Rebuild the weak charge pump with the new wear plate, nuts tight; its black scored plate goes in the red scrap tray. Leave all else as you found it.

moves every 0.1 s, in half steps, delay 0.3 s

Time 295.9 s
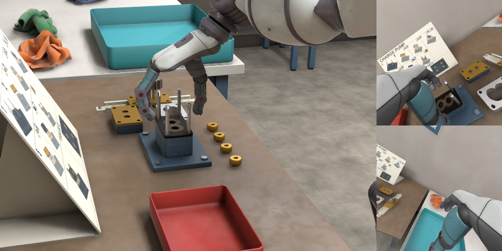C524 R517539702500600500401500488119t521486652i530630654m506630655e634481778 L497626551498600499597502524080t521492653i534392655m509392654e593548467

L500514500
L500506500t500495500i500505500m500505500
Lt500496500i500505500m500505500
Lt500496500i500505500m500505500
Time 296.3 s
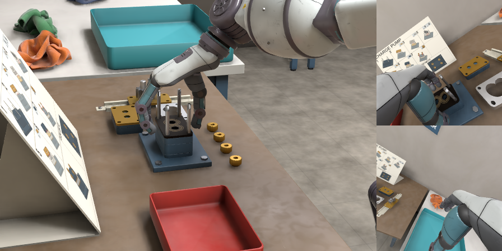C524 R517538702500600500401500488119t521486652i530630654m506630655e634481778 L496633551498600499597502524073t521489653i534395655m509396654e593551468

Lt500496500i500505500m500505500
Lt500496500i500505500m500505500
Lt500496500i500505500m500505500
Lt500496500i500505500m500501500
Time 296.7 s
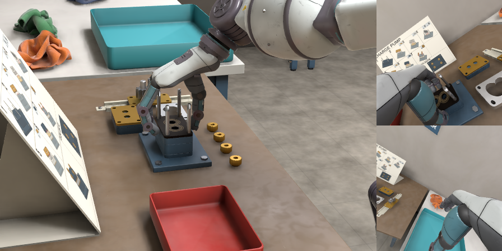C524 R517538702500600500401500488119t521486652i530630654m506630655e634481778 L496633551498600499597502524063t521484653i534400655m509401654e593551468

Li500502500m500502500
Lt501487499i499506499m500506499
Lt502477496i499511498m499511497
Lt502474495i499512498m499512497
L500496500t502473495i499514498m499514497
L500490500
L498482501
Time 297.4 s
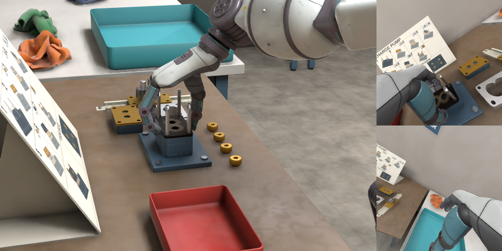C524 R517538702500600500401500488119t521486652i530630654m506630655e634481778 L496633551498600499597502524054t521480653i534405655m509405654e593551468

L498474501
L500466500
L502458499
L501448502e498474491
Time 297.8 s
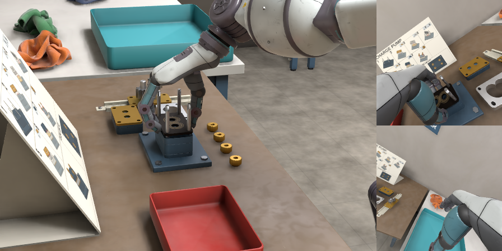C524 R517538702500600500401500488119t521486652i530630654m506630655e634481778 L496630551498600499597502524054t521480653i534406655m509406655e593550468

L500442500e497470492
L500432497e500468490
L501432492500502500500e506466485
L505446471500516500500
